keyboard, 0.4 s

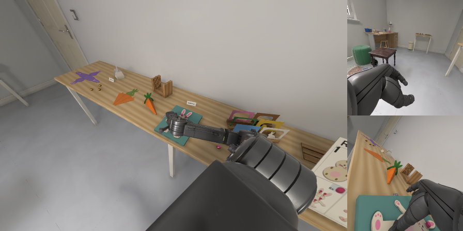R -33 549 481, -14 93 34, -18 -36 91, 60, tips 12 -10 103, 13 89 104, 6 36 62, -8 34 56, -18 33 50. L -538 588 -103, -3 71 70, 100 1 4, 14, tips 12 -20 105, 13 -58 105, 6 -37 62, -8 -34 55, -18 -33 50. Base. Head -40 46. Camera 607, 0 72 69, 100 0 0

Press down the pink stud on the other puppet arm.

R> a4 f10 w3 L> x1
